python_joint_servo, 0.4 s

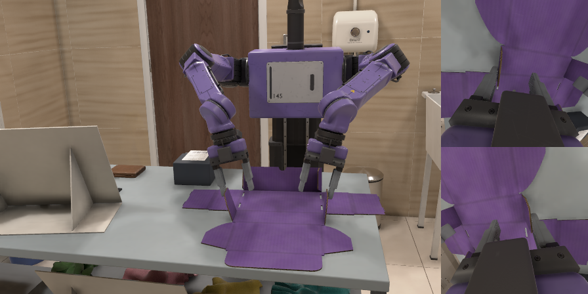R joints 108 15 45 56 -23 -65 40, 675 -128 76, 15 24 -96, 1 -97 -24, 63. L joints 103 12 55 54 -34 -67 51, 672 74 77, 16 -24 -96, 2 -97 24, 63. Torso joints 726. Base. Camera 1769 61 493, -94 -20 -26, -19 98 -4
right.servo_j([1.878, 0.260, 0.778, 0.983, -0.406, -1.127, 0.696])
right.gripper.move(0.063)
left.servo_j([1.803, 0.207, 0.953, 0.951, -0.585, -1.177, 0.894])
left.gripper.move(0.063)
torso.move(0.726)
base.move(0.000, 0.000, 0.000)

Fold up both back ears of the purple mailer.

right.servo_j([1.811, 0.190, 0.787, 0.936, -0.407, -1.060, 0.693])
right.gripper.move(0.044)
left.servo_j([1.718, 0.130, 0.987, 0.868, -0.609, -1.133, 0.892])
left.gripper.move(0.044)
